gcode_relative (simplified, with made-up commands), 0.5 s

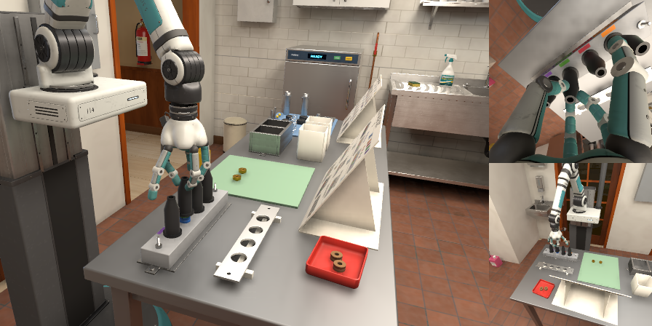R 470 -116 1002, 0 -1 -100, 100 1 0, 21, tips 0 -17 146, 89 -29 145, 11 15 146, -12 16 146, -88 -28 146. Base. Camera 837 -796 1348, -29 89 -36, 94 33 4

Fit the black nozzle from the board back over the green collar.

G91 G1 X-0.1 Y0.1 Z-13.8 A0.0 B0.0 C0.0 S5.5
M100 (thumb) 0.0 6.5 -4.9
M100 (middle) -3.5 -4.7 -4.2
M100 (ring) 4.3 -4.2 -3.5
